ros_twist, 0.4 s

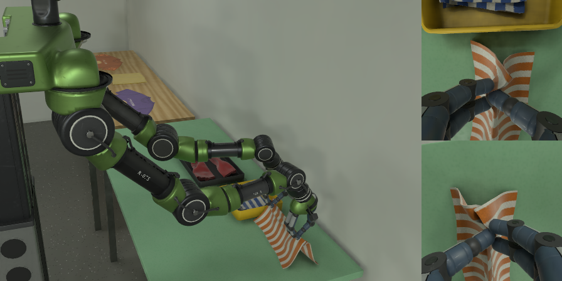R 737 -143 109, -6 0 -100, -100 0 6, 0, tips 0 -5 142, 12 6 144, -12 7 144. L 744 53 108, -7 0 -100, 100 -7 -7, 0, tips 0 5 142, 12 -6 144, -12 -6 145. Base. Camera 36 -1184 1014, 31 85 -43, 94 -33 3

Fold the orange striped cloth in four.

right_twist: {linear: {x: 0.002, y: 0.001, z: 0.049}, angular: {x: 0.00, y: 0.00, z: 0.00}}
right_gripper: {position: 0.000}
right_thumb: {thumb_x: 0.000, thumb_y: 0.000, thumb_z: 0.000}
right_index: {index_x: 0.000, index_y: 0.000, index_z: 0.000}
right_middle: {middle_x: 0.000, middle_y: 0.000, middle_z: 0.000}
left_twist: {linear: {x: -0.001, y: 0.002, z: 0.050}, angular: {x: 0.00, y: 0.00, z: 0.00}}
left_gripper: {position: 0.000}
left_thumb: {thumb_x: 0.000, thumb_y: 0.000, thumb_z: 0.000}
left_index: {index_x: 0.000, index_y: 0.000, index_z: 0.000}
left_middle: {middle_x: 0.000, middle_y: 0.000, middle_z: 0.000}
cmd_vel: {linear: {x: 0.000, y: 0.000}, angular: {z: 0.000}}
